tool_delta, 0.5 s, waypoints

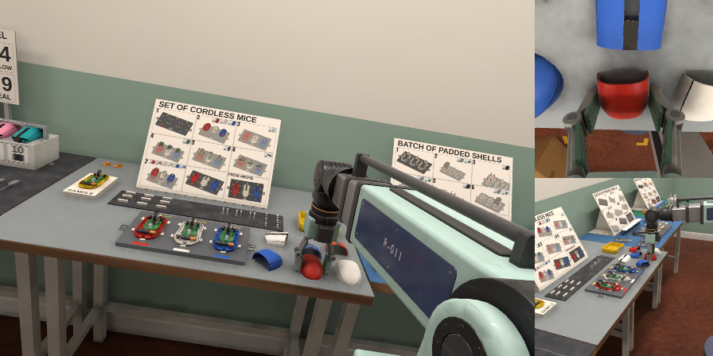R 183 461 746, 0 100 0, 100 0 5, 55. Camera 1275, 5 33 94, 99 -16 0

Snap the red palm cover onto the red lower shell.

R503480461500500501491
